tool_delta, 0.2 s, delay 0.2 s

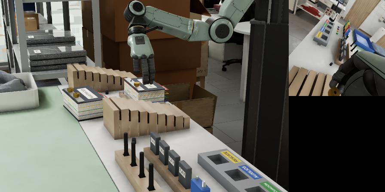R 6 405 1454, 4 100 1, 12 1 -99, 15, tips 19 37 148, 32 72 150, 9 71 150, -13 52 67. Base. Camera 583, 0 31 95, 100 1 0

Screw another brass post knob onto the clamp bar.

R488400489501500505485t503524492i497486495m499489495r500500500 B500500500
